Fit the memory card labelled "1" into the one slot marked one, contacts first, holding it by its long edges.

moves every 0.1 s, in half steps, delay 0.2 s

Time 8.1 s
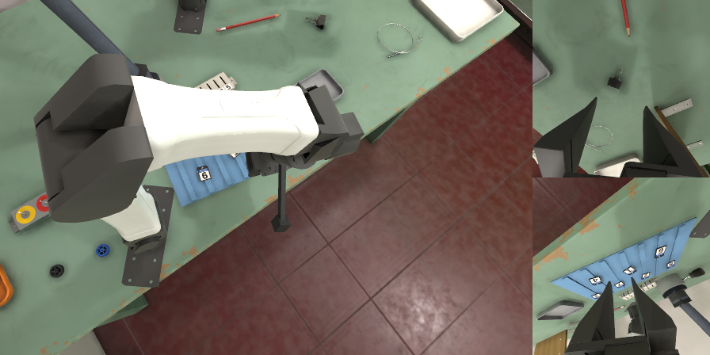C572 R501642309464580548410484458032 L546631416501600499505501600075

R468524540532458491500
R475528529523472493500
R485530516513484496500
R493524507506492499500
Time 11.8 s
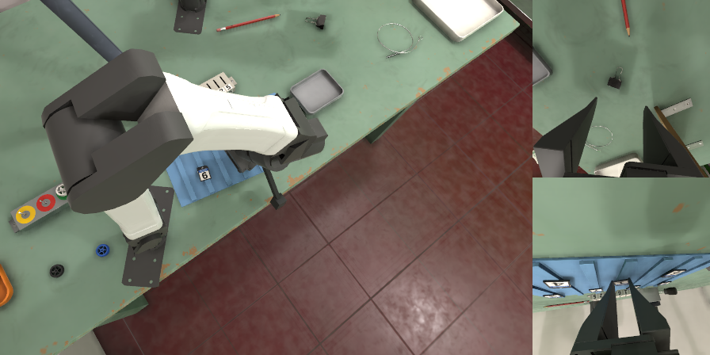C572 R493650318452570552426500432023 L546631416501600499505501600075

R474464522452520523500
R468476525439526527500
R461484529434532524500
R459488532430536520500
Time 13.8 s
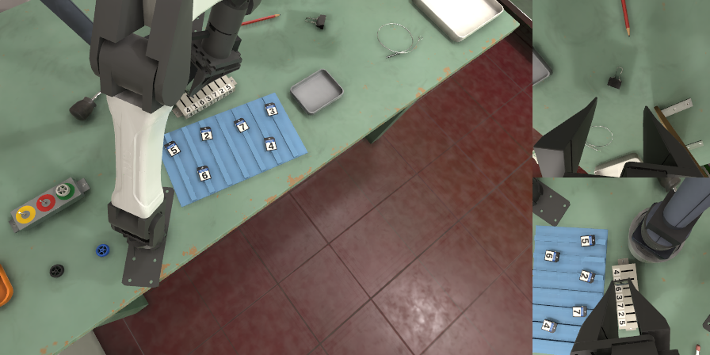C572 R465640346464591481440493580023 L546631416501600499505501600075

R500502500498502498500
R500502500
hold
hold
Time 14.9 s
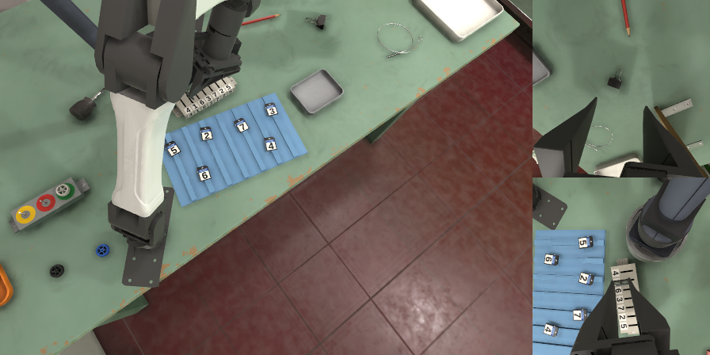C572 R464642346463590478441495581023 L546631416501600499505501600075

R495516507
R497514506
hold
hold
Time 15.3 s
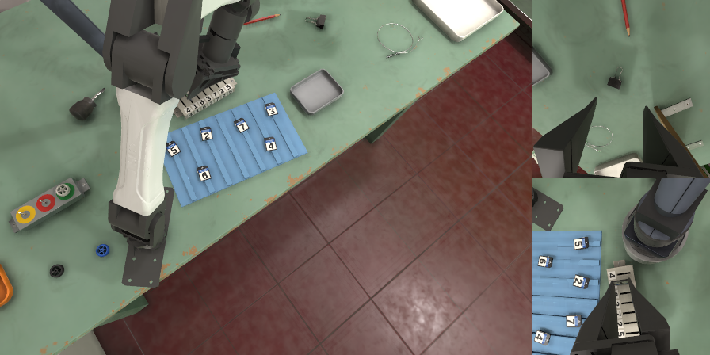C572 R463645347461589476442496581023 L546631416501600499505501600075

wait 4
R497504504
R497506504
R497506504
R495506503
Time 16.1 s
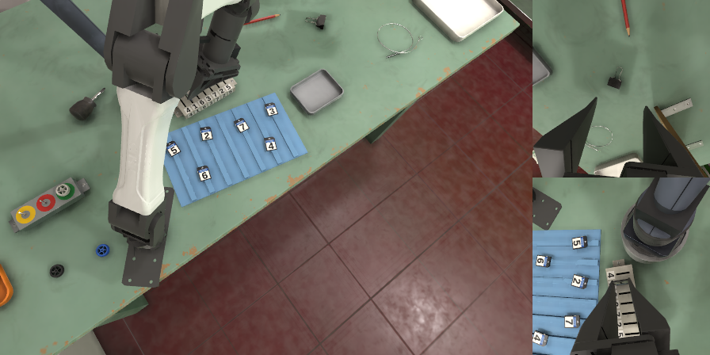C572 R463645347461589476442496581023 L546631416501600499505501600075

hold
R496506501
R498506502
R498506502
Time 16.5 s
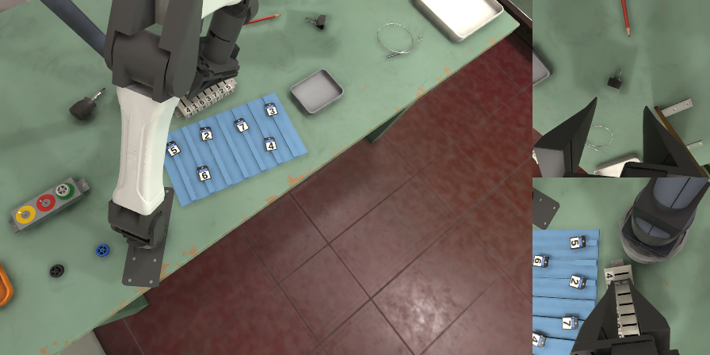C572 R463646347461589476442496581023 L546631416501600499505501600075

hold
R498504502
hold
hold
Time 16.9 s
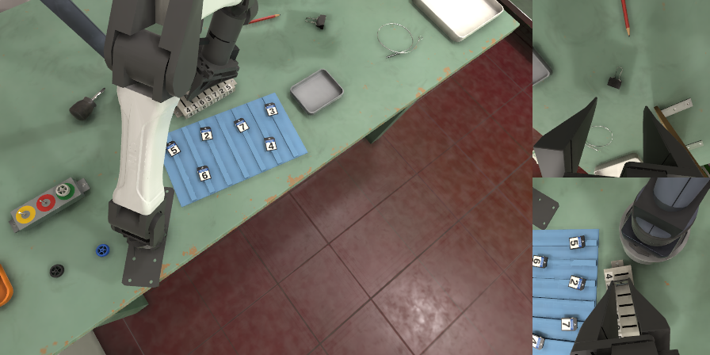C572 R462647347461589476442496581023 L546631416501600499505501600075

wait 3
R501504504500502500509
R505504505
R507504507500500500500
R507504507
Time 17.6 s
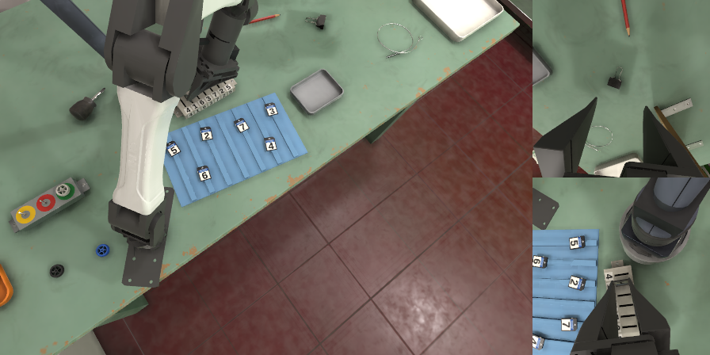C572 R463647347460588476442496581023 L546631416501600499505501600075

R511504508
R513504508
R515504510502498498500
R515504510
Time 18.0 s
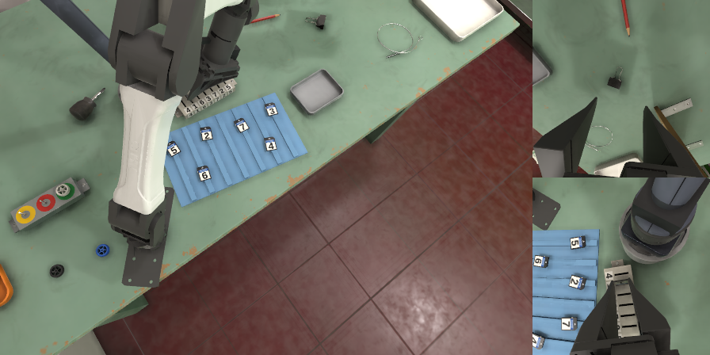C572 R464646348459588475442497581023 L546631416501600499505501600075

R513506510
R509510507
R503512507
R501514506505500497500
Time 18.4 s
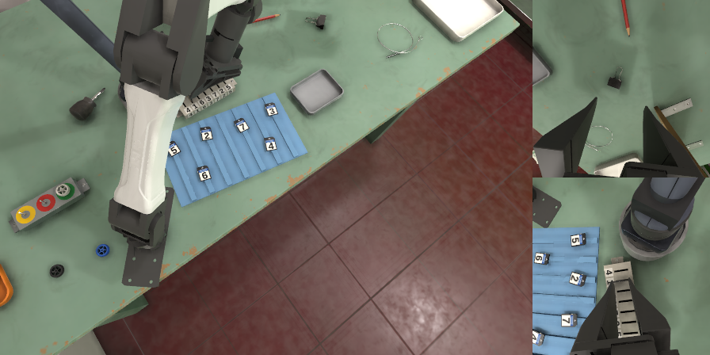C572 R465647349459588474442497581023 L546631416501600499505501600075

R499514506
R499512506
hold
hold
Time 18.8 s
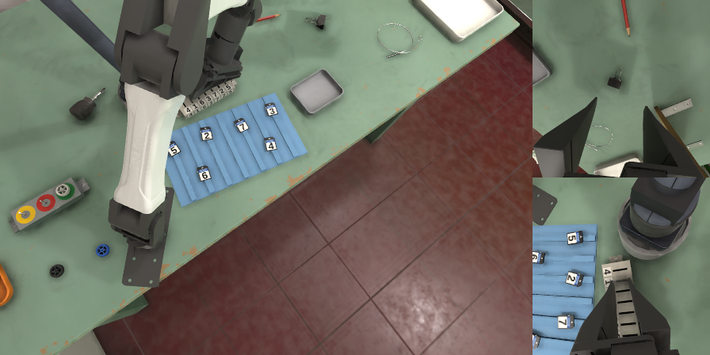C572 R464648349460588475442496581023 L546631416501600499505501600075

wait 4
R501504504502502498517
hold
hold
hold
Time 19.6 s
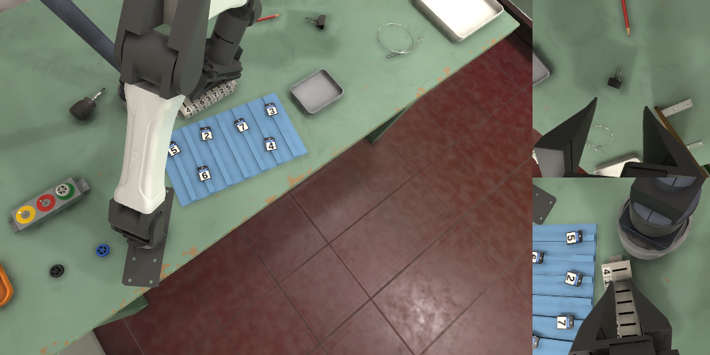C572 R464649349460588476442496581040 L546631416501600499505501600075

R502492502502500498500
R506480501505498497500
R510464501509498495500
R514446502517498494500
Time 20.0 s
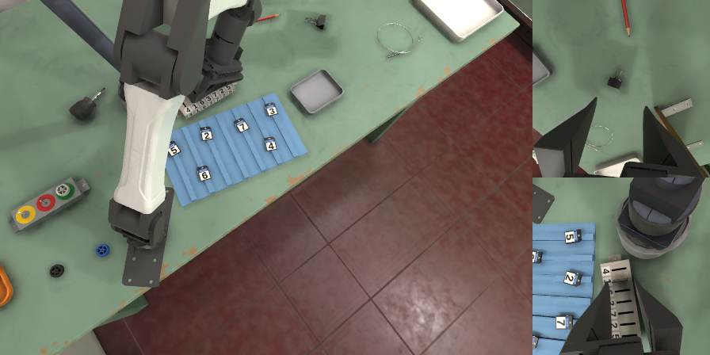C572 R465647349461589477442495581040 L546631416501600499505501600075

R514434504522498491500
R515430508526498490500
R511440508522500491500
R508456503517500492500
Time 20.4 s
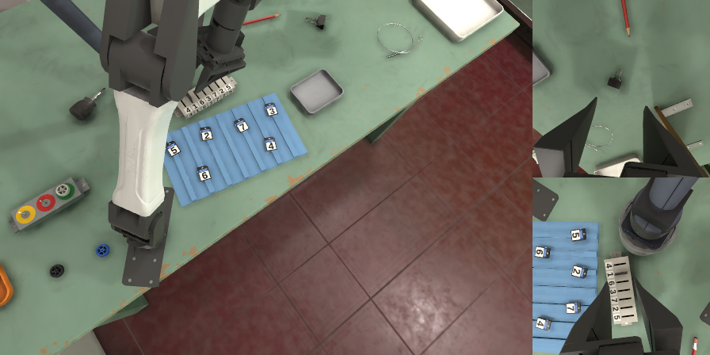C572 R467637350465593488441488580040 L546631416501600499505501600075

R502472500
hold
hold
hold
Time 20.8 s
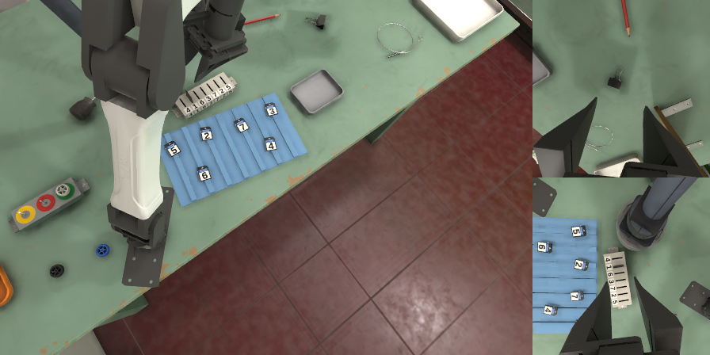C572 R468631351468595495441484579040 L546631416501600499505501600075

hold
hold
hold
hold
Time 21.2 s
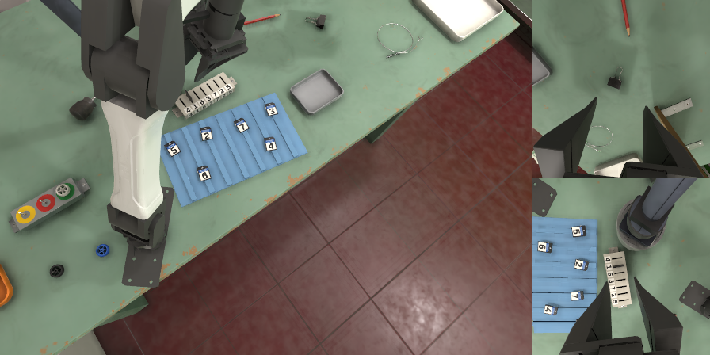C572 R468631351468595495441484579040 L546631416501600499505501600075

hold
hold
hold
hold
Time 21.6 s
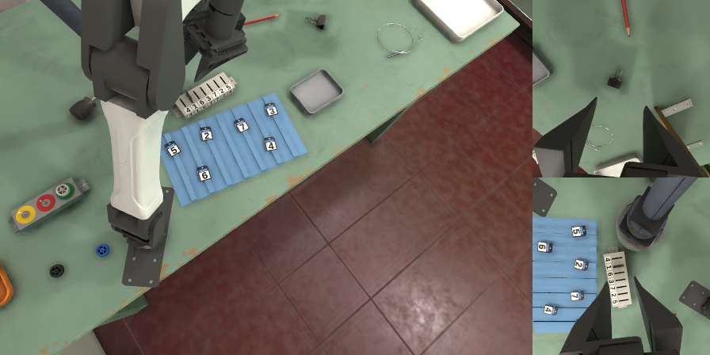C572 R468631351468595495441484579040 L546631416501600499505501600075

done
